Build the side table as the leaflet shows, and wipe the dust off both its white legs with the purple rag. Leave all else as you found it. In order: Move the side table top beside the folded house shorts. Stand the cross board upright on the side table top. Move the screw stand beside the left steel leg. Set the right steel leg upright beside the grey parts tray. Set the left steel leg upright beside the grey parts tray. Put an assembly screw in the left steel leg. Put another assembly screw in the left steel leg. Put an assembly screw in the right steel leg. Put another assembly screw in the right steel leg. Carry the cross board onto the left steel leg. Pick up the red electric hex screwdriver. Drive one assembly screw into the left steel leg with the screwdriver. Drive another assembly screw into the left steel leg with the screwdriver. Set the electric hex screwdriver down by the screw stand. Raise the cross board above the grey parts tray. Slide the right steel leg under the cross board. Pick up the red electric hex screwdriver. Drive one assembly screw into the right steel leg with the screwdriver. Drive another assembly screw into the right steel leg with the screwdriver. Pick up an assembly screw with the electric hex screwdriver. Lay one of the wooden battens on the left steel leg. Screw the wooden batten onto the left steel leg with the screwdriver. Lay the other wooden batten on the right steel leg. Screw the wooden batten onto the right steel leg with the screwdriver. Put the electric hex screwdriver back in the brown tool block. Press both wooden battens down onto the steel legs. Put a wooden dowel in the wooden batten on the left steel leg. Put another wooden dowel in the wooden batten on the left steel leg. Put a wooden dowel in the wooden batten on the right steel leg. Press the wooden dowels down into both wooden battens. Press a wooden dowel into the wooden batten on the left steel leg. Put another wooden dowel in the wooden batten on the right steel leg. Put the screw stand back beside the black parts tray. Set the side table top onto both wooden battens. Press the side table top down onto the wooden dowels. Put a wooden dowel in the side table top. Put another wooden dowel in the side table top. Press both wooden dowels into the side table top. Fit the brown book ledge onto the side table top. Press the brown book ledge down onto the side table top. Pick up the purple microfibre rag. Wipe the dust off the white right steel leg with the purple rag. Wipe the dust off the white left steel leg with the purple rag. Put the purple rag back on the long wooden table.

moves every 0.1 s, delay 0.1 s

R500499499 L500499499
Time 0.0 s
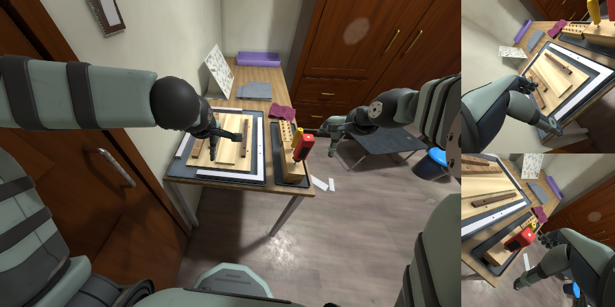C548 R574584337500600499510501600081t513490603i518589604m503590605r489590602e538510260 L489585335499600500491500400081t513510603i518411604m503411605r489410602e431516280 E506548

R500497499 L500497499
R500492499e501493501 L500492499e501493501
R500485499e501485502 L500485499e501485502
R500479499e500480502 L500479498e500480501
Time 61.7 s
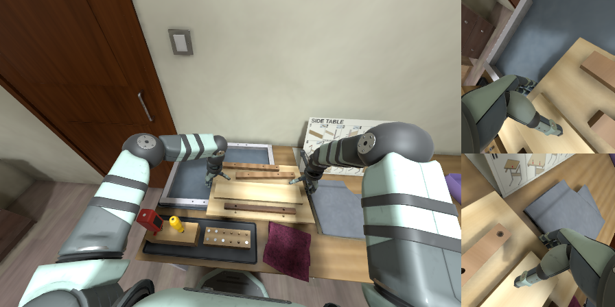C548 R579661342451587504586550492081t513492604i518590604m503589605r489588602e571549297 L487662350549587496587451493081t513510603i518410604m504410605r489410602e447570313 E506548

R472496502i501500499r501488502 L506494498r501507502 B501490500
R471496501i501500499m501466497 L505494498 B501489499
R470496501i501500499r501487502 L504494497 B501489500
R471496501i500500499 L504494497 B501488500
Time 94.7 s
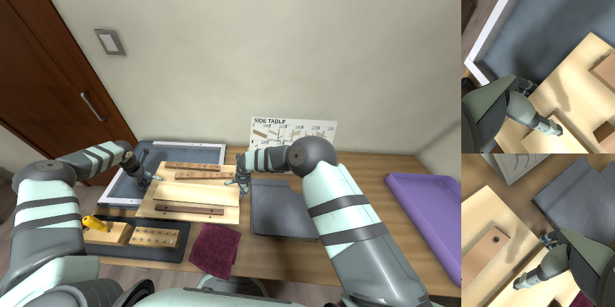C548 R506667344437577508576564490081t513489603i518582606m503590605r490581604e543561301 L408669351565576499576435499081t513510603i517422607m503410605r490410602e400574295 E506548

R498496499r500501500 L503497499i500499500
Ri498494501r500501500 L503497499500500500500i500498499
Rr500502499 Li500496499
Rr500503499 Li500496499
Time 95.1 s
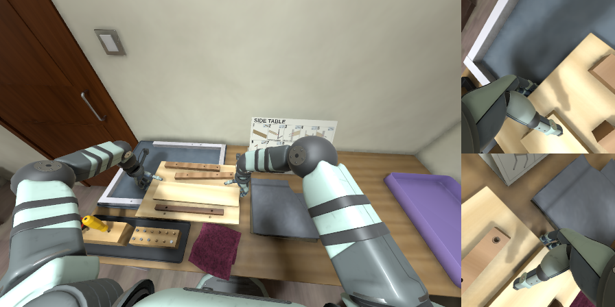C548 R506667344436577509576564489081t513489603i518583606m503590605r490584604e543561302 L408668351565576499576435499081t513510603i517419607m503410605r490410602e400574296 E506548

Rr500504499 Li500495498
Rr500504499 Li500495498
Rr500503499 Li500495498
Rr500502499 Li500495498
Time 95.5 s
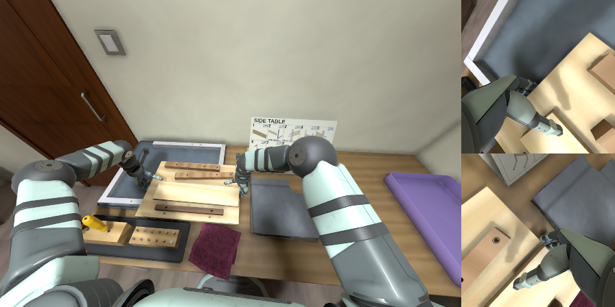C548 R505667344436577509576564489081t513489603i517583606m503590605r490589602e543561302 L408668352565576499576435499081t513510603i517415606m503410605r490410602e400574296 E506548

Ri500493501 Li500494498
Li500496499
hold
hold
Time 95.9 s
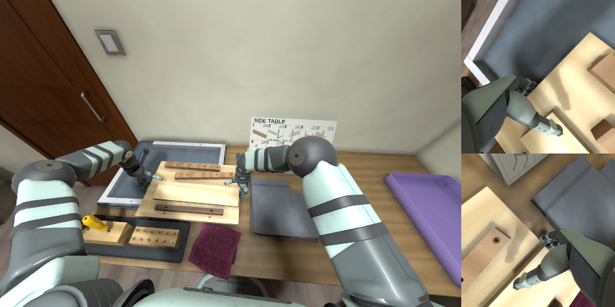C548 R505667344436577509576564489081t513489603i517583606m503590605r490590602e543561302 L408668352565576499576435499081t513510603i517411604m503410605r490410602e400574296 E506548

hold
Ri500492501
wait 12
Ri499493501
hold
R500497499
hold
Ri500493502
hold
hold
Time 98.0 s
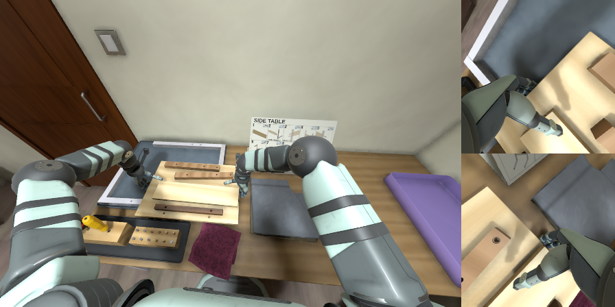C548 R505667344436576509576564489081t513489603i517583606m503590605r490590602e543561302 L408668352565576499576435499081t513510603i517411604m503410605r490410602e400574296 E506548

hold
Ri500492501
hold
Ri500493501
hold
hold
hold
hold
hold
Ri500492501
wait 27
R500497498 L501497498
R500496497500500500500 L501496498
